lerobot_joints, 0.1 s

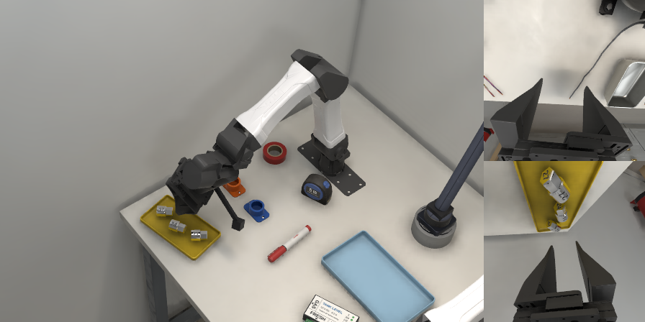R joints 2 12 103 35 125 53, 477 -359 96, 42 -57 -71, 85 52 9, 40. L joints 2 25 73 82 92 -3, 398 299 125, 0 4 -100, 9 100 4, 75. Camera 1090 588 1591, -41 -50 -76, -79 61 3
{"right_j1.pos": 1.5, "right_j2.pos": 12.4, "right_j3.pos": 103.1, "right_j4.pos": 34.9, "right_j5.pos": 125.4, "right_j6.pos": 52.8, "right_grip.pos": 53, "left_j1.pos": 1.7, "left_j2.pos": 24.8, "left_j3.pos": 73.4, "left_j4.pos": 81.7, "left_j5.pos": 92.3, "left_j6.pos": -3.3, "left_grip.pos": 100}

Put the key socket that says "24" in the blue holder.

{"right_j1.pos": 1.6, "right_j2.pos": 12.4, "right_j3.pos": 104.5, "right_j4.pos": 33.2, "right_j5.pos": 124.9, "right_j6.pos": 52.7, "right_grip.pos": 53, "left_j1.pos": 1.7, "left_j2.pos": 24.8, "left_j3.pos": 73.4, "left_j4.pos": 81.7, "left_j5.pos": 92.3, "left_j6.pos": -3.3, "left_grip.pos": 100}
